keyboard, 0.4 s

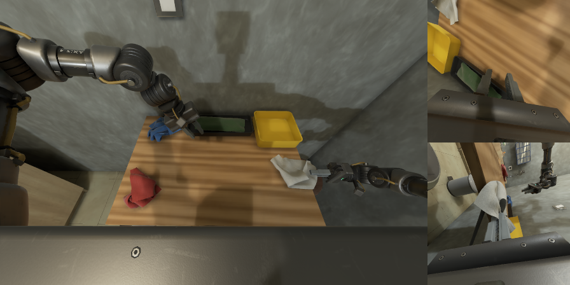R 429 594 254, -99 10 7, -10 -99 1, 3. L -67 442 354, 43 90 -1, -88 41 -24, 30. Base. Head 0 55. Camera 602, 0 82 57, 100 0 0

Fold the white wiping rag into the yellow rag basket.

R> a1 f1 x3
